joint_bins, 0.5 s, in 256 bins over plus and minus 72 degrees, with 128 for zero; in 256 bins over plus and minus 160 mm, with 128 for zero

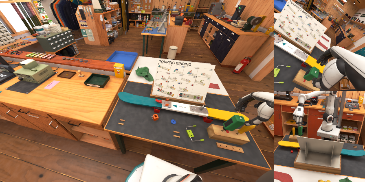R joints 44 -11 114 16 64 -80, 468 -232 256, 0 0 -100, 100 8 0, 62, tips 21 25 177, 34 108 178, 9 108 178, -14 57 94, -30 56 85. Torso joints 472. Base. Camera 17 185 700, 66 25 -70, 36 -93 0

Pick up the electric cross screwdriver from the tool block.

128 132 140 141 112 120 117 128 128 128 128 128 128 128 128 128 128 128 128 128 128 128 128 128 128 128
